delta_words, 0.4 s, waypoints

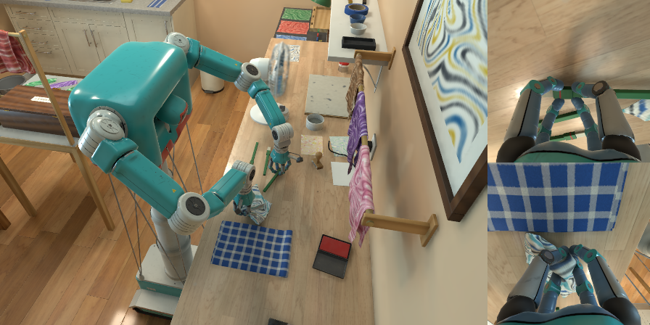R -6 1047 836, 0 100 0, -54 0 84, 1, tips 0 -9 126, 10 0 125, 0 5 127, -8 0 128. L 150 1078 1086, 0 100 0, 25 0 -97, 20, tips 0 15 122, 19 0 122, 0 -19 122, -15 0 122. Base. Camera 2011, 0 69 73, 100 1 0

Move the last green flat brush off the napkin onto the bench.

R right 0 close 1t500518490i478500486m500477486r525500485 L right 16 up 3 away 60 ccw 9 close 15t500492496i488500495m501511495r510500495 B500500500
